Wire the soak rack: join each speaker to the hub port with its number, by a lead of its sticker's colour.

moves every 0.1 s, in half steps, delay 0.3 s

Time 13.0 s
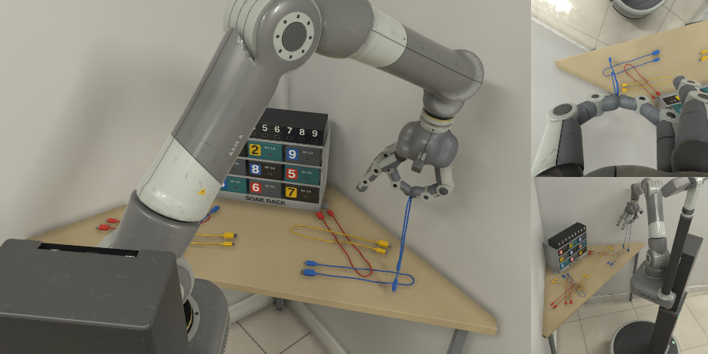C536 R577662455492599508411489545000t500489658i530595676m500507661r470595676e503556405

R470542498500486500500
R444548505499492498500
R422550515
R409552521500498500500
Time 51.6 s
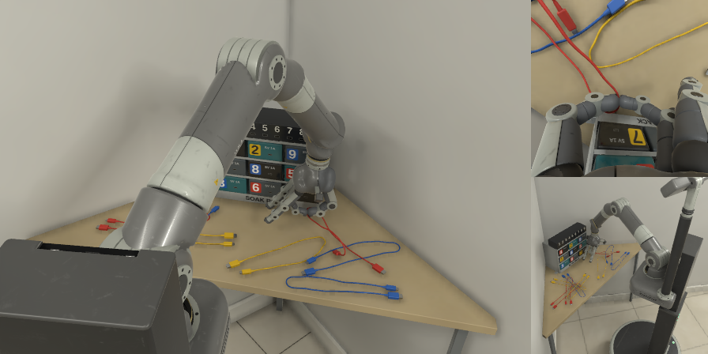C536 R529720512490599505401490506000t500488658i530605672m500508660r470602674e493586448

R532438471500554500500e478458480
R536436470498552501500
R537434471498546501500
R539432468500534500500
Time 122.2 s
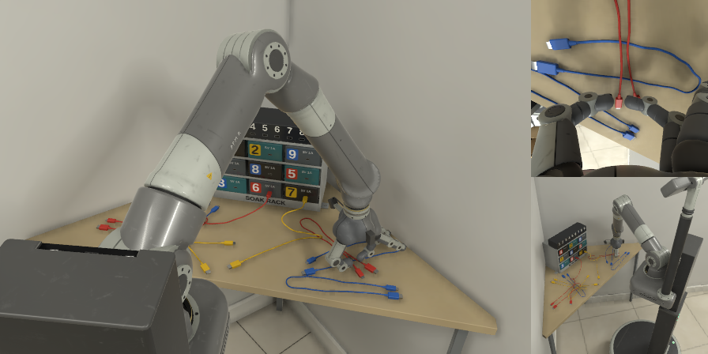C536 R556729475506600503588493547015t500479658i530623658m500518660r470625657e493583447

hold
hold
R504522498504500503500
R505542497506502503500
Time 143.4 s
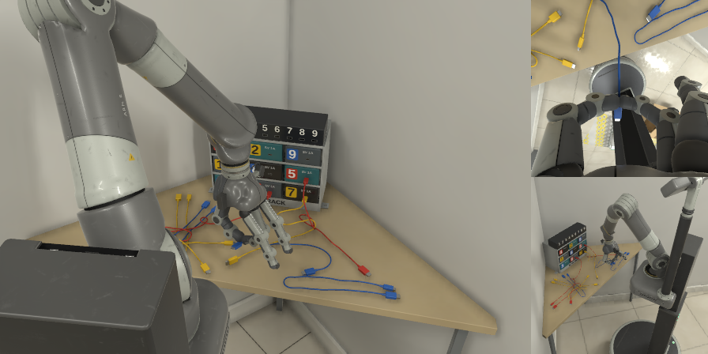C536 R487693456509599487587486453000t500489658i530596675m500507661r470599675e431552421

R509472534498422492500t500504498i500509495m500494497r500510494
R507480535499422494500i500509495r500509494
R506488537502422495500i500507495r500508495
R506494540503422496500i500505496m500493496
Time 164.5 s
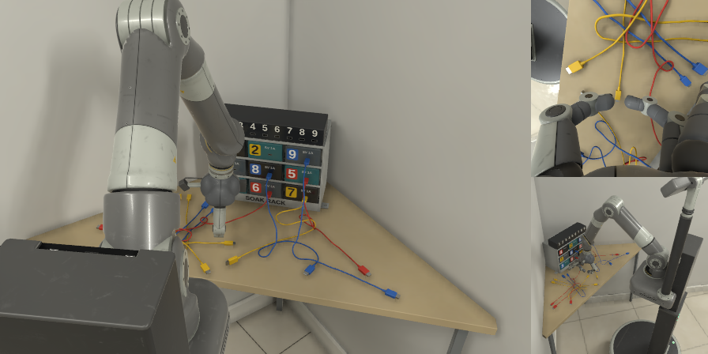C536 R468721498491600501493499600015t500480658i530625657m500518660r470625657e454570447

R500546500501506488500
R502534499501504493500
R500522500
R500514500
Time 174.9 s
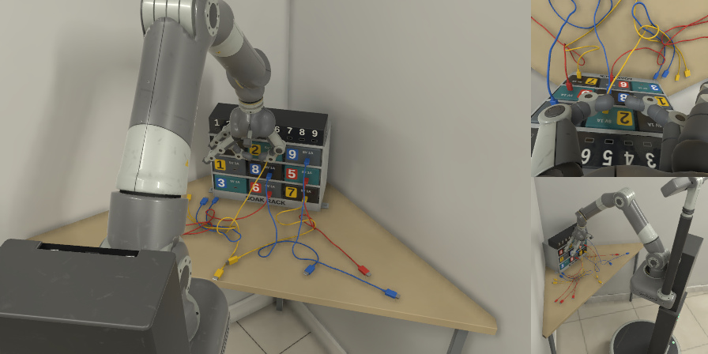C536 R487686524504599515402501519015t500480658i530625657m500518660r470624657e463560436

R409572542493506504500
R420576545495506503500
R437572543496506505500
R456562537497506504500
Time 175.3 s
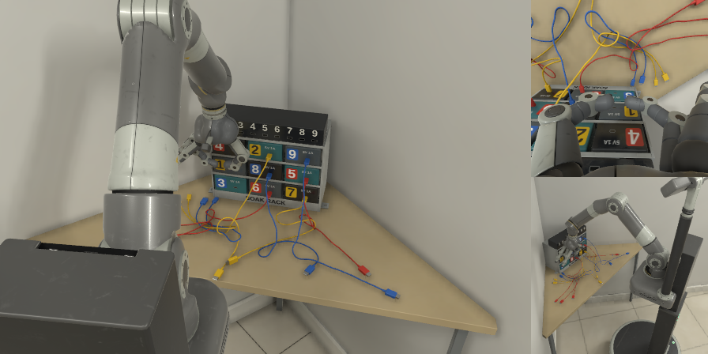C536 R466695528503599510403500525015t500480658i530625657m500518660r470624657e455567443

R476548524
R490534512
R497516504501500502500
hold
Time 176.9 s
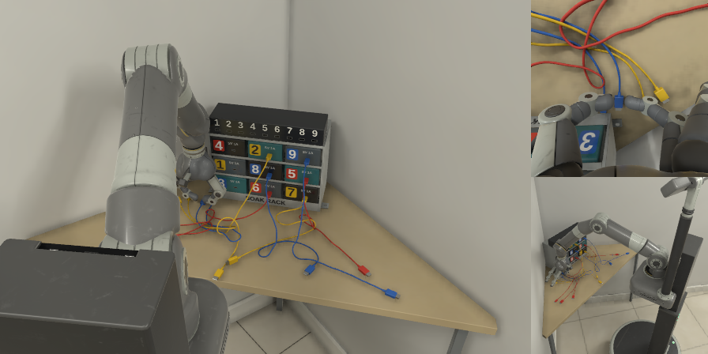C536 R450734539501600505405499532015t500480658i530625657m500518660r470624657e448599463

hold
R500504500t500500501
hold
hold
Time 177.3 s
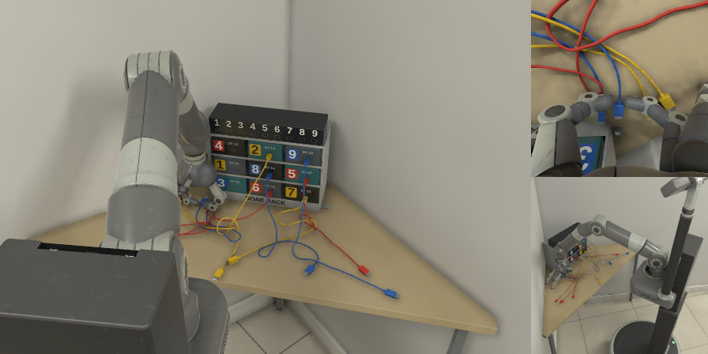C536 R450737539501600506405499532015t500480657i530625657m500518660r470624657e448600464

Rt500505501m500496501
hold
Rm500495500
Rt500504500m500495500
Rt500503500m500495500
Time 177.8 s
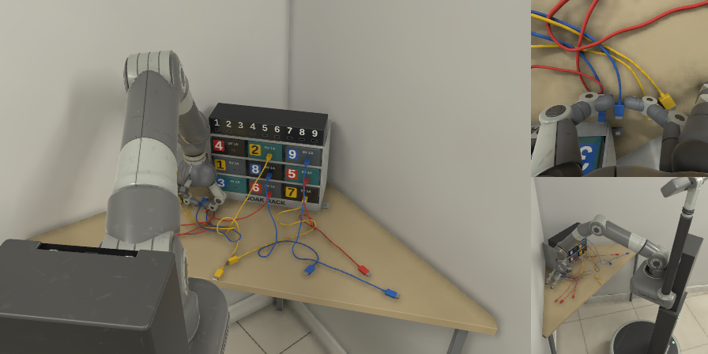C536 R450737539501600506405499532010t500482658i530625657m500516660r470624657e448600464

Rt500503500m500495500
Rt500503500m500495500
Rt500504500m500495500
Rt500499500m500499500
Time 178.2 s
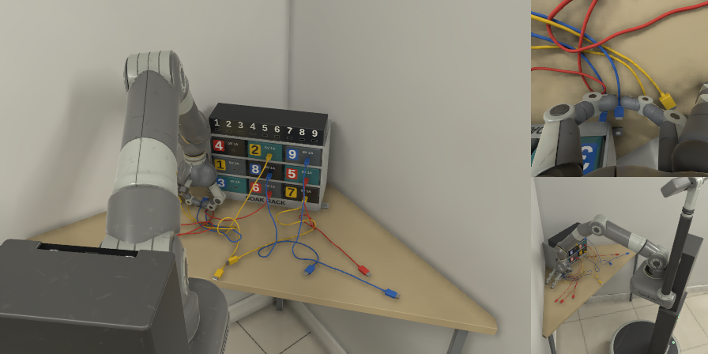C536 R450737539501600506405499532001t500486657i530625657m500510660r470624657e448600464

Rt500501499i500498502m500497498r500498502
Rt500503498i500495504m500495497r500495505
Rt500503499i500493506r500493506
R500500500i500494505r500492506
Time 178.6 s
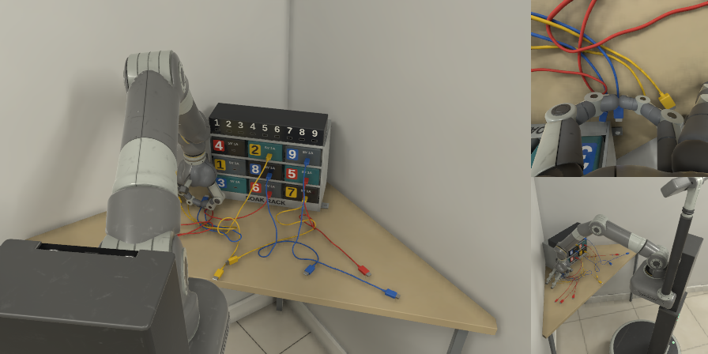C536 R450737539501600506405499532000t500487657i530625657m500508660r470624657e448600464

R500496500i500492506
R500486500r500493505
R500474500i500493505r500493505
R499474498i500492505m500496498r500493505
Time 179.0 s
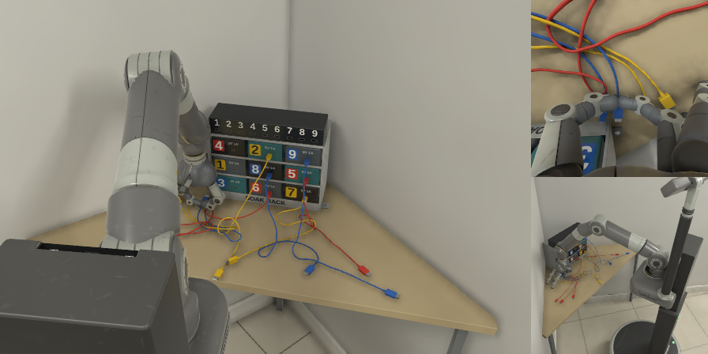C536 R450737539501600506405499532000t500487657i530619662m500507660r470616664e448600464

Rt500502500i500493505m500497499r500494504
R500498500
Rr500498501
Rt500502499m500496498
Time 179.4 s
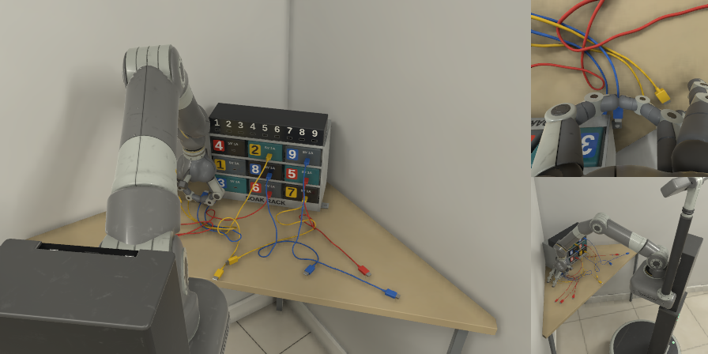C536 R450733539501600506405499532000t500487657i530610668m500507660r470609669e448597462

hold
R500494500
R500482500
R500466500
R500450500
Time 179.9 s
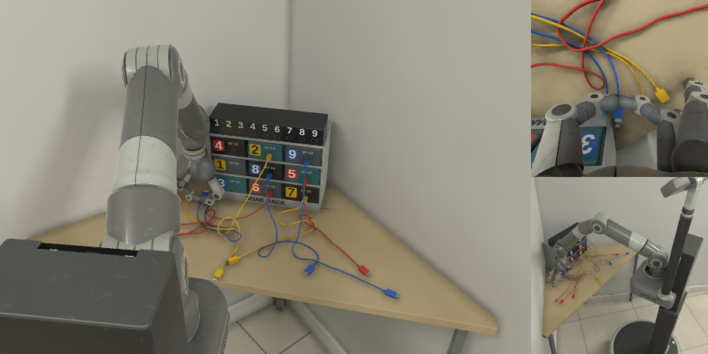C536 R450733539501600506405499532000t500488658i530607670m500507660r470606670e448597462

R497440499498498501500
R492432493498490501500
R484448486499474503500i500500499
R470482478498456505500
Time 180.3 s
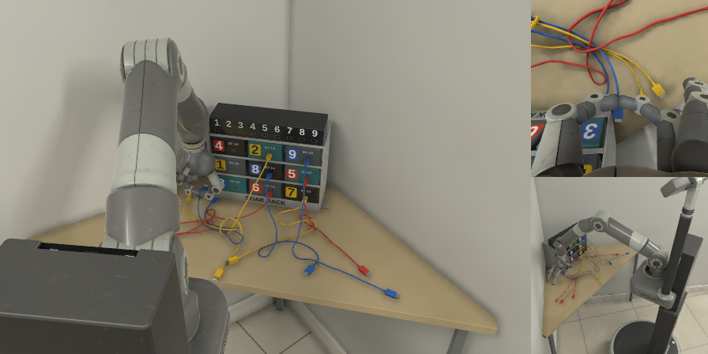C536 R450724539501600506405499532000t500488658i530607670m500507660r470607670e448590459

R463512472498444505500t500503498i500499501m500495497r500498501
R459522474497440504500i500497502r500497502
R460522476497438504500e510510506
R464524479496438505500i500498501r500499501e509516509
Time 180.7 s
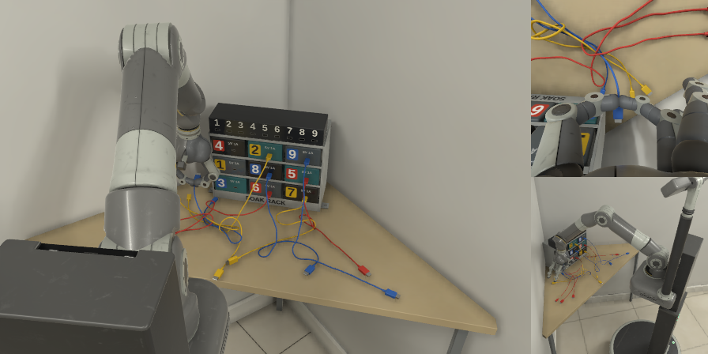C536 R446716536498600505401497513000t500488658i530606670m500507660r470607670e450584456

R465526480496438505500i500501499r500501499
R465526480496438505500i500503498r500502498
R464526483496438505500
R465526485495438503500i500499500m500494497r500501500
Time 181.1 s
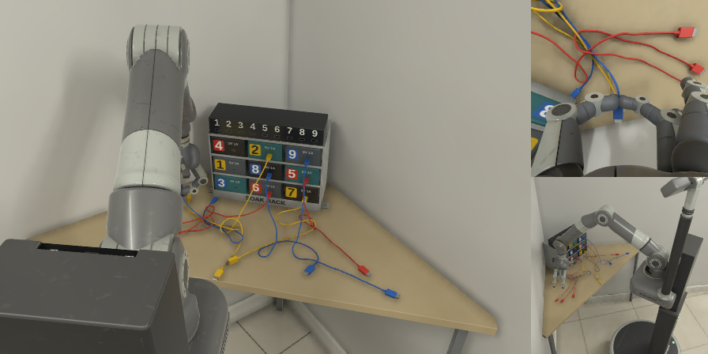C536 R437721531493600501406494466000t500488658i530604672m500507660r470604672e453586457

R466528484496440502500t500504498i500497502m500493496r500497502
R466528484496442502500i500494503m500492496r500494503
R469526485496448500500i500493504r500493504
R476528488496456500500t500505497i500493504r500493503
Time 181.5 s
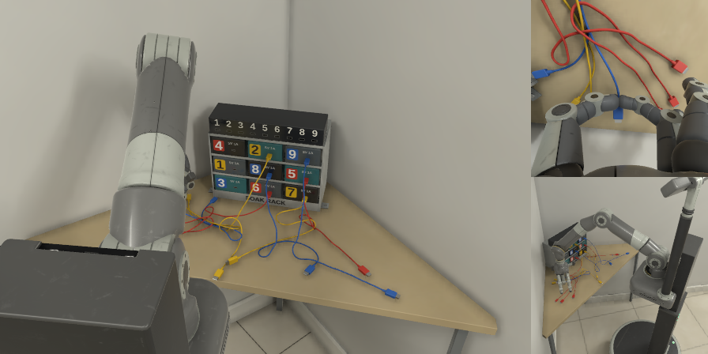C536 R429727527492599493433490427000t500488658i530606670m500507660r470606670e455592461

R485528492498470501500
R491526496498484501500i500496502m500492495r500496502
R495516498500492500500t500504498m500493496r500498501
R497506499t500503498i500499500m500495497r500500501
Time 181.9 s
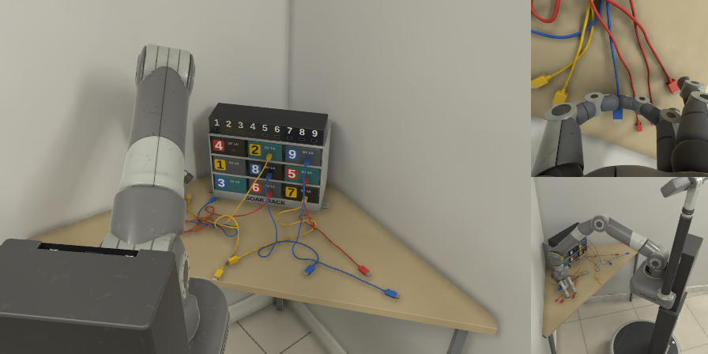C536 R423733523496599488467487407000t500488658i530599674m500507660r470600674e453599463

Rt500502499i500505497m500496498r500504498
R502500499i500508496r500507496
Ri500509496r500508496
Ri500508496m500498498r500508496
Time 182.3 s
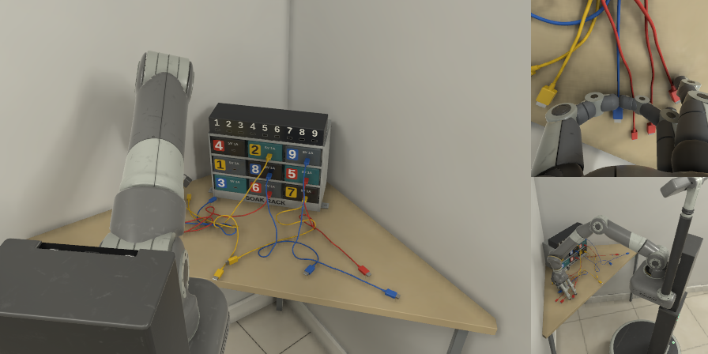C536 R421737523497599487475486404000t500488658i530595676m500507660r470596676e452602464

Rt500498499i500512493m500503499r500512493
Rt500494500i500515489m500509500r500516489
Rt500492500i500515489m500511500r500516489
Ri500512490r500513490
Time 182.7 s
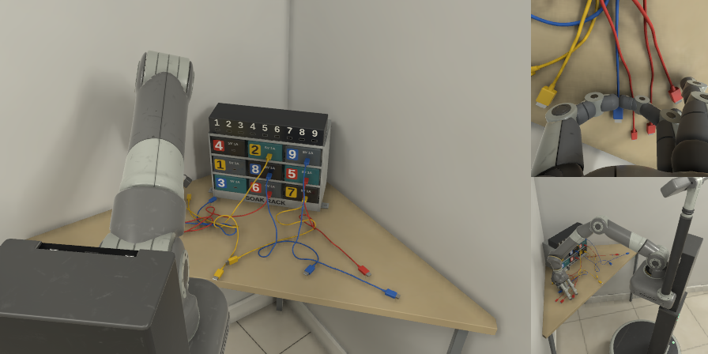C536 R422737523496599487475487404000t500488658i530606671m500507660r470606671e452601464

hold
hold
Rt500498500
hold
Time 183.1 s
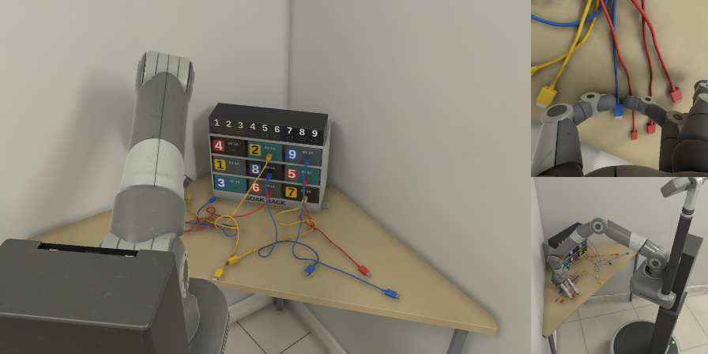C536 R422737523496599487475487404013t500481658i530622659m500517660r470623659e452601464

hold
Rt500500501
R500496500
R500486500
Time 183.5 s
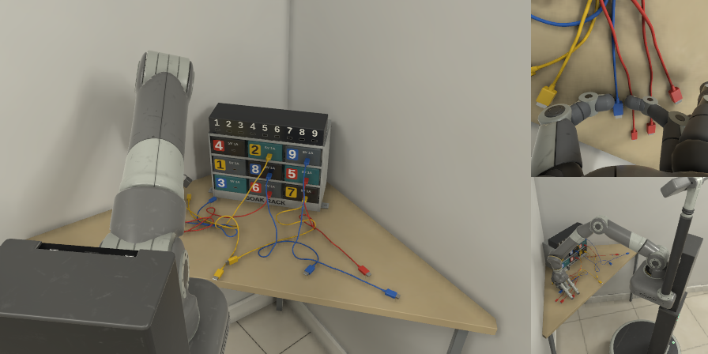C536 R422737523496599487475487404016t500479657i530624657m500518660r470625657e452601464

R500474500
R501464502
R502458504500504500500
R510456515502514499500
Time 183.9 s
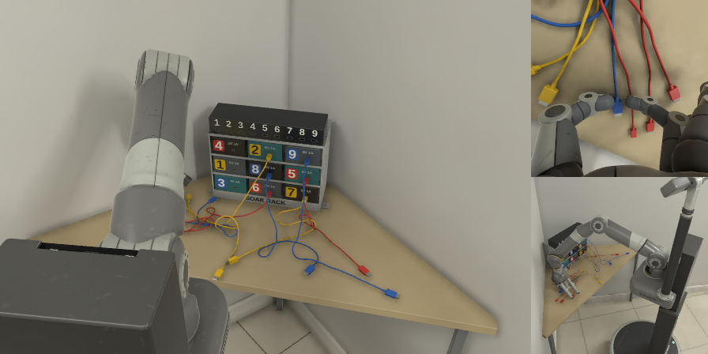C536 R422734523496599487475487404015t500479658i530624657m500518660r470625657e452599464

R521458532506532499500
R532462551509548500500
R537470562512558501500e500490496
R537480564512558498500e493498499
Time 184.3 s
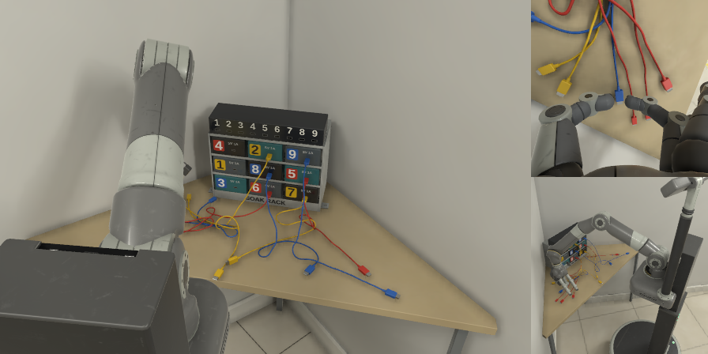C536 R424724526496599490463489408015t500480658i530624657m500518660r470625657e453594461

R529490555512550496500
R523504540509536495500
R514518522505520497500
R506520508502508499500
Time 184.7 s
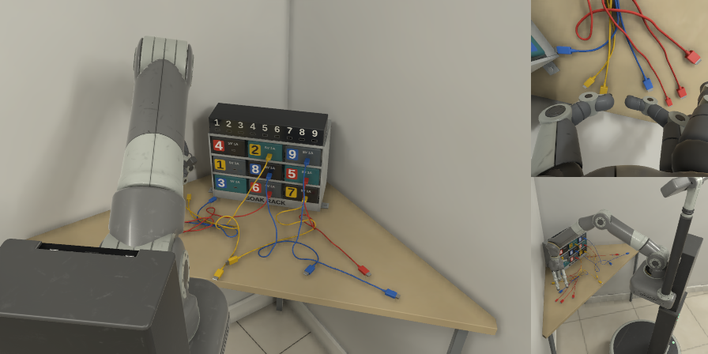C536 R431720540495600501428497430015t500480658i530624657m500518660r470625657e453593461

hold
R500500500
hold
hold
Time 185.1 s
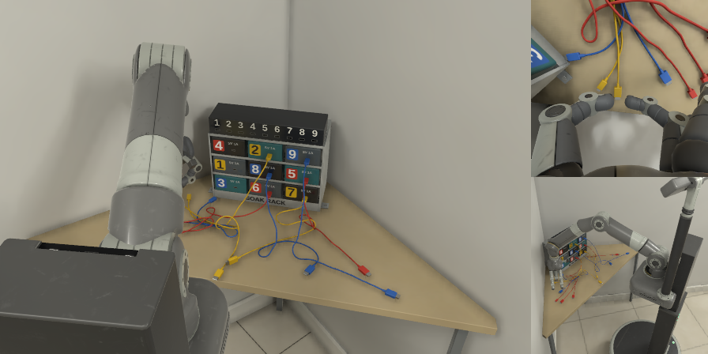C536 R433723543496600503422499438015t500480658i530624657m500518660r470625657e452596462

R496510505500496500500t500495500m500505500
R494520510500490500500
R492528511500488500500m500504500
R490528512503488501500
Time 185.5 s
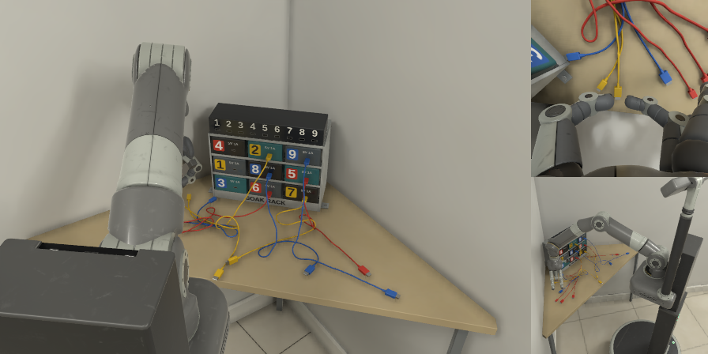C536 R433723543496600503423499437017t500479658i530624657m500519660r470625657e452597463

R490534512501486502500
R491540514500486500500
R496538509
R496526502502496499500
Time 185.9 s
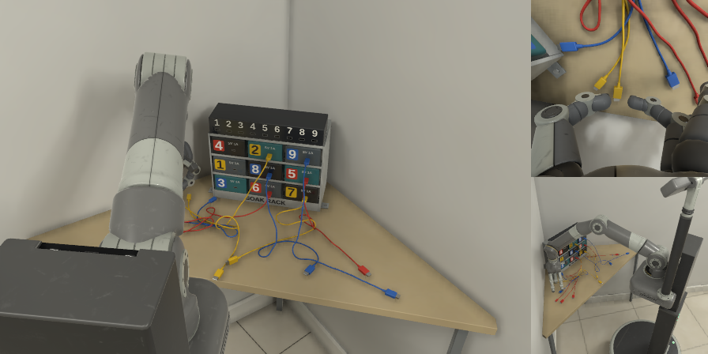C536 R431730546495600503429499429025t500475658i530624657m500523660r470625657e452604465

R500516500
R500510500
hold
R500502500
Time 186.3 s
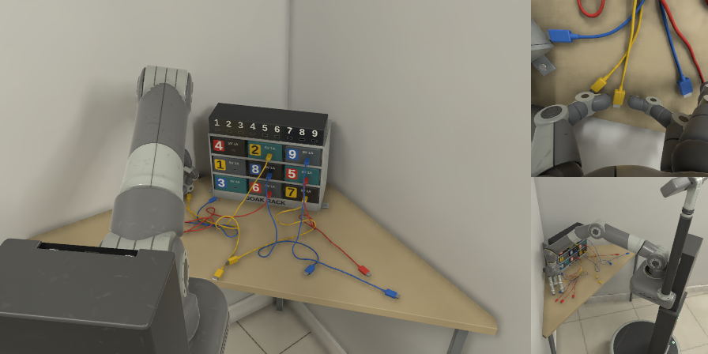C536 R430736547496600503433499426025t500475658i530624657m500523660r470625657e451610467

hold
hold
hold
Rt500506500m500496500
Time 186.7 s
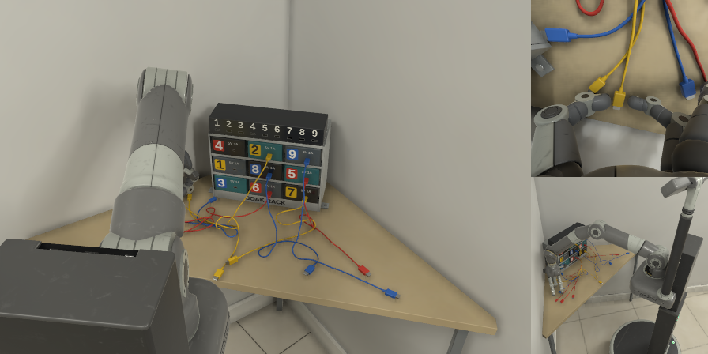C536 R430737547496600503433500426025t500475658i530624657m500523660r470625657e451610467

Rt500507500m500495500
Rm500495500
Rt500504500m500495500
Rt500499500m500498500
Rt500499499i500499501m500497498r500499501
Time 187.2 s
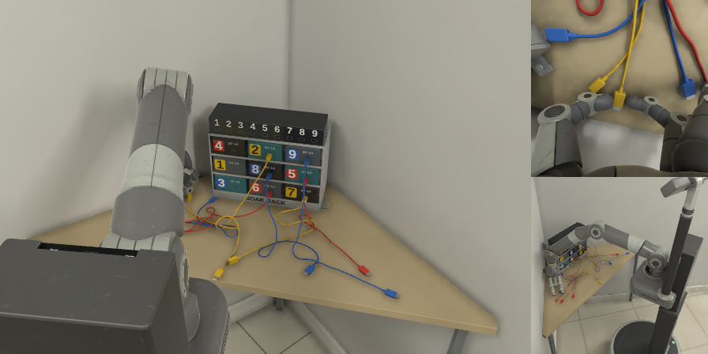C536 R430737547496600503433500426015t500480658i530624657m500519660r470625657e451610467

Rt500501498i500494505m500495497r500496503
Rt500503497i500493506m500493496r500491507
R500498500t500504498i500492506m500493497r500492507
R500494500t500504498i500492506r500492506
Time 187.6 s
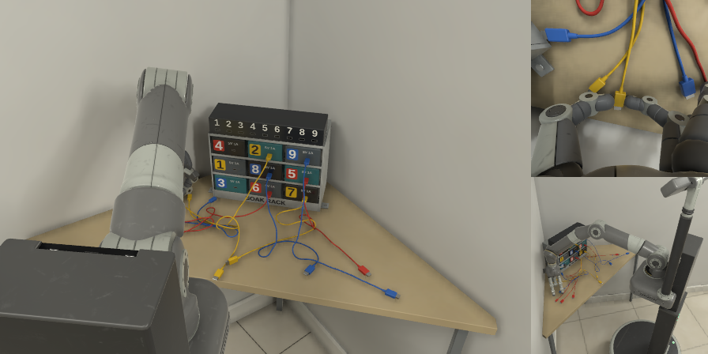C536 R430737547496600503433500426014t500480658i530623658m500517659r470624658e451610467

R500490500t500504499i500492506m500494498r500492506
R500482500t500503499i500492506m500496498
R500472500t500504499i500492505m500495498
R500480500t500505498i500492505m500494497r500502498
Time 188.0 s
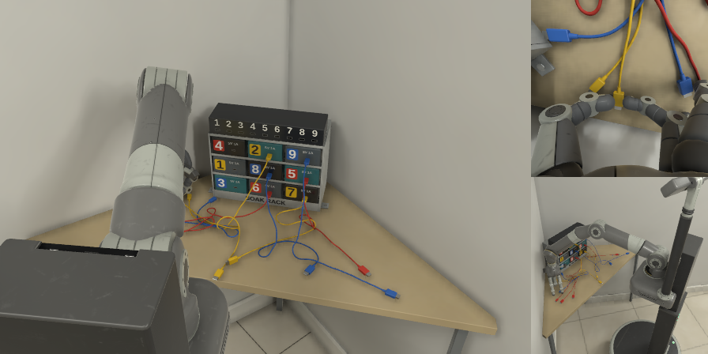C536 R430736547496600503432499426010t500481657i530616663m500514659r470612668e451609467

Ri500492505m500494498r500503498
R500500500i500492505
Ri500492504m500493497
Rt500505498i500491504
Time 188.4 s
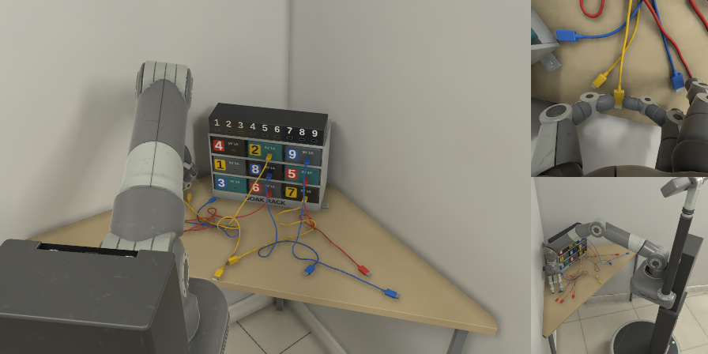C536 R430732547496600503432500426010t500481658i530607669m500514659r470604673e451607466

Ri500492504r500503498
hold
hold
R499494498498498501500
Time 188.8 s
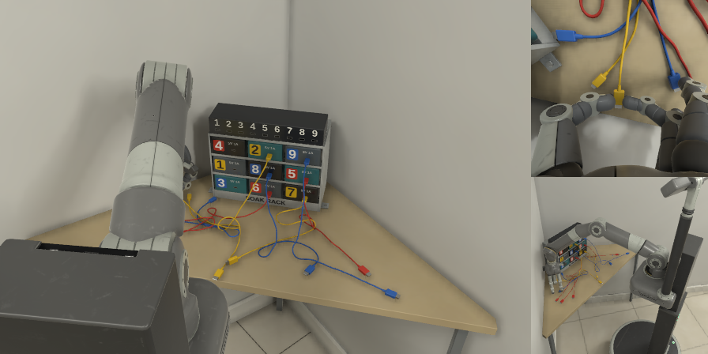C536 R430732547496600503432499426010t500482658i530600673m500515659r470605672e451606466

R494488494496494502500
R484496483493486504500
R473508471488478504500
R472520469486476503500
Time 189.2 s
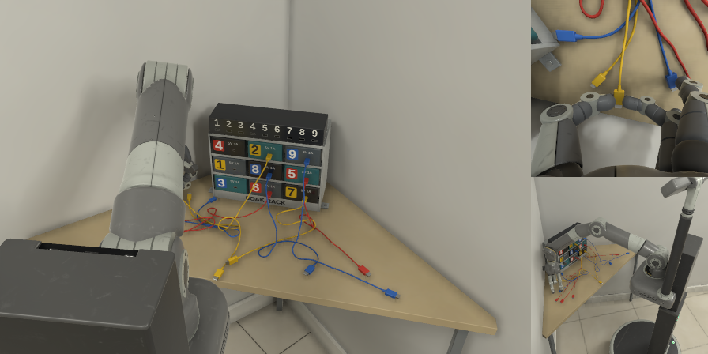C536 R429731546495600501434497425009t500482658i530596675m500515659r470605672e452606466

R474524473486478503500
R483524482489486501500
R494518492496494500500
R498512496
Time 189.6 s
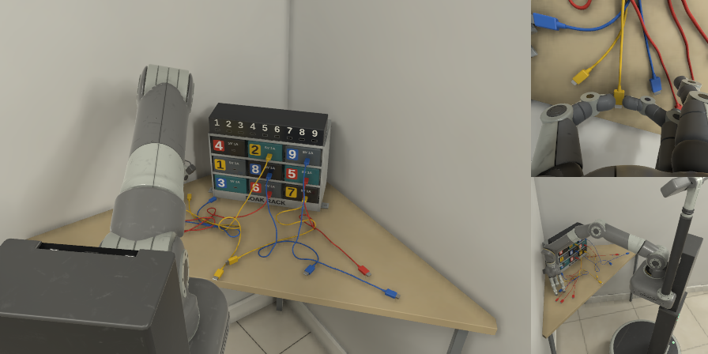C536 R424734540493599490448488416009t500482658i530596676m500515659r470605672e451611467

hold
hold
hold
hold
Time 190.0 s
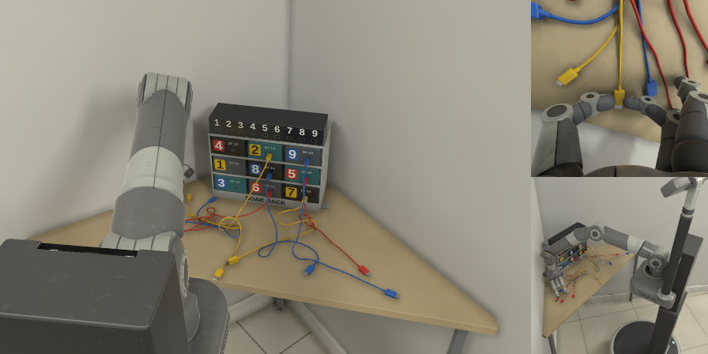C536 R423736539493599488450487414010t500482658i530596676m500515660r470605672e450613468

Rt500502499m500496498r500502499
Rt500500499m500499500r500501500
Rt500498500m500501500
Rt500497500m500503500
Rt500495500m500505500
Rt500493501i500508496m500507501r500503498
Ri500516491r500512491
Rt500495501i500517490r500520484
